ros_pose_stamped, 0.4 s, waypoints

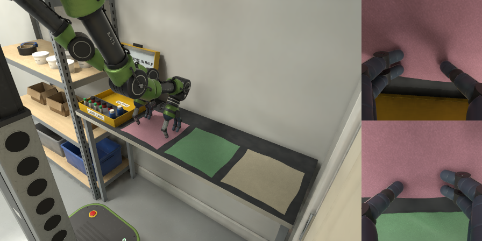R 477 -202 18, 0 0 -100, 100 1 0, 50, tips 0 -34 146, 12 33 147, -12 33 146. L 479 -10 17, 0 0 -100, -100 0 0, 49, tips 0 34 145, 12 -32 147, -12 -32 147. Base. Camera -287 -809 718, 68 49 -54, 59 -80 2
right_pose: {position: {x: 0.4768, y: -0.2015, z: 0.0178}, orientation: {x: -0.705, y: -0.710, z: -0.002, w: 0.001}}
right_gripper: {position: 0.0501}
right_thumb: {thumb_x: 0.0000, thumb_y: -0.0341, thumb_z: 0.1460}
right_index: {index_x: 0.0115, index_y: 0.0330, index_z: 0.1467}
right_middle: {middle_x: -0.0115, middle_y: 0.0332, middle_z: 0.1463}
left_pose: {position: {x: 0.4786, y: -0.0100, z: 0.0172}, orientation: {x: 0.709, y: -0.705, z: 0.001, w: 0.000}}
left_gripper: {position: 0.0494}
left_thumb: {thumb_x: 0.0000, thumb_y: 0.0342, thumb_z: 0.1454}
left_index: {index_x: 0.0115, index_y: -0.0324, index_z: 0.1467}
left_middle: {middle_x: -0.0115, middle_y: -0.0323, middle_z: 0.1466}
base: {forward: 0.0000, left: 0.0000, turn_left: 0.000}

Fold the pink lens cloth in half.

right_pose: {position: {x: 0.4766, y: -0.2014, z: 0.0137}, orientation: {x: -0.704, y: -0.710, z: -0.002, w: 0.001}}
right_gripper: {position: 0.0503}
right_thumb: {thumb_x: 0.0000, thumb_y: -0.0341, thumb_z: 0.1449}
right_index: {index_x: 0.0115, index_y: 0.0331, index_z: 0.1467}
right_middle: {middle_x: -0.0115, middle_y: 0.0333, middle_z: 0.1462}
left_pose: {position: {x: 0.4779, y: -0.0096, z: 0.0141}, orientation: {x: 0.709, y: -0.706, z: 0.001, w: 0.000}}
left_gripper: {position: 0.0506}
left_thumb: {thumb_x: 0.0000, thumb_y: 0.0344, thumb_z: 0.1454}
left_index: {index_x: 0.0115, index_y: -0.0328, index_z: 0.1468}
left_middle: {middle_x: -0.0115, middle_y: -0.0328, middle_z: 0.1468}
base: {forward: 0.0000, left: 0.0001, turn_left: 0.000}
